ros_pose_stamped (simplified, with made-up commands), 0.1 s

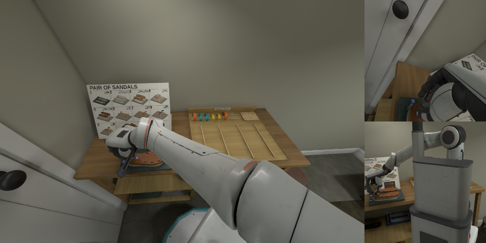R 21 589 880, -6 16 -98, -29 94 17, 21, tips 20 41 178, 33 84 178, 9 84 178, -14 57 93, -30 56 85. Base. Head 43 46. Camera -2 213 1385, 51 47 -72, 68 -73 0
pose: {position: {x: 0.0210, y: 0.5887, z: 0.8796}, orientation: {x: 0.150, y: -0.985, z: -0.086, w: 0.015}}
gripper: {position: 0.0211}
thumb: {thumb_x: 0.0196, thumb_y: 0.0413, thumb_z: 0.1783}
index: {index_x: 0.0334, index_y: 0.0835, index_z: 0.1780}
middle: {middle_x: 0.0088, middle_y: 0.0840, middle_z: 0.1777}
ring: {ring_x: -0.0137, ring_y: 0.0570, ring_z: 0.0933}
little: {little_x: -0.0300, little_y: 0.0556, little_z: 0.0845}
base: {forward: 0.0000, left: 0.0000, turn_left: 0.000}
head: {pan: 0.750, tilt: 0.804}

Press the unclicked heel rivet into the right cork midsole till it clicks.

pose: {position: {x: 0.0206, y: 0.5879, z: 0.8958}, orientation: {x: 0.150, y: -0.984, z: -0.091, w: 0.015}}
gripper: {position: 0.0164}
thumb: {thumb_x: 0.0211, thumb_y: 0.0476, thumb_z: 0.1768}
ring: {ring_x: -0.0138, ring_y: 0.0571, ring_z: 0.0934}
little: {little_x: -0.0304, little_y: 0.0557, little_z: 0.0841}
base: {forward: 0.0000, left: -0.0002, turn_left: 0.000}
